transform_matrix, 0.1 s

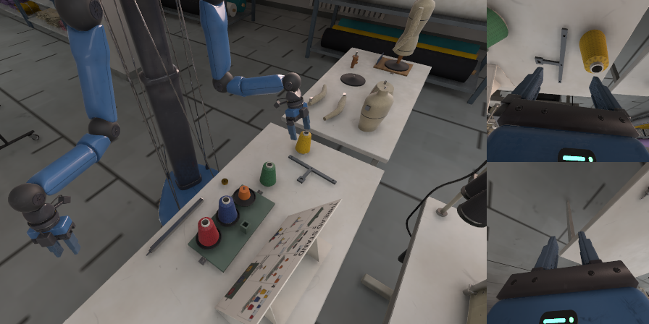R 434 -551 134, 19 -8 -98, 40 92 0, 40. L 435 404 159, 36 8 -93, -22 98 -1, 90. Base. Camera 1010 -264 884, -57 36 -74, 55 84 -1
right matrix: -0.898 0.395 0.193 0.434 0.387 0.919 -0.078 -0.551 -0.208 0.005 -0.978 0.134; gripper: 0.040
left matrix: -0.906 -0.216 0.364 0.435 -0.203 0.976 0.076 0.404 -0.372 -0.005 -0.928 0.159; gripper: 0.090
base: 0.000 0.000 0.000

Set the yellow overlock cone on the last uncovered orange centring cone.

right matrix: -0.898 0.395 0.192 0.434 0.387 0.919 -0.078 -0.551 -0.207 0.004 -0.978 0.134
left matrix: -0.897 -0.259 0.358 0.425 -0.237 0.966 0.103 0.446 -0.372 0.007 -0.928 0.154
